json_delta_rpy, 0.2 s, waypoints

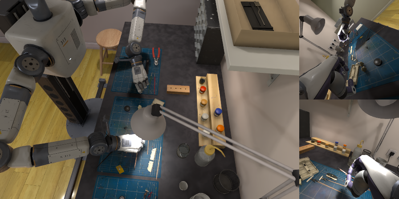R 543 -304 119, 24 43 -87, 95 8 31, 0, tips 18 38 106, 19 51 108, 7 45 63, -10 42 56, -22 42 51. L 471 -20 113, 26 -16 -95, -31 92 -24, 15, tips 17 -26 107, 17 -68 108, 6 -43 74, -10 -40 66, -21 -39 60. Base. Camera 657 -608 958, -12 53 -84, 97 23 0

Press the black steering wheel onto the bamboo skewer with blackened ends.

{"right": {"position": {"x": 12.2, "y": -0.7, "z": 23.6}, "rotation": {"roll": 8.9, "pitch": -4.5, "yaw": -2.4}, "thumb": {"thumb_x": 0.3, "thumb_y": 5.7, "thumb_z": -3.7}, "index": {"index_x": 1.0, "index_y": -5.8, "index_z": -3.3}, "middle": {"middle_x": 0.0, "middle_y": -0.7, "middle_z": -0.3}, "ring": {"ring_x": -0.2, "ring_y": 0.2, "ring_z": -0.3}, "little": {"little_x": 0.7, "little_y": -0.8, "little_z": 0.5}}, "left": {"position": {"x": -5.9, "y": -29.9, "z": -7.1}, "rotation": {"roll": -0.5, "pitch": -1.3, "yaw": 0.8}, "thumb": {"thumb_x": -0.1, "thumb_y": 0.3, "thumb_z": -0.6}, "index": {"index_x": 0.0, "index_y": -0.1, "index_z": 0.1}, "middle": {"middle_x": 0.6, "middle_y": -0.1, "middle_z": -0.2}, "ring": {"ring_x": -0.1, "ring_y": -0.7, "ring_z": 0.2}, "little": {"little_x": -0.2, "little_y": -0.1, "little_z": -1.0}}, "base": {"forward": -0.3, "left": -0.1, "turn_left": 0.0}}
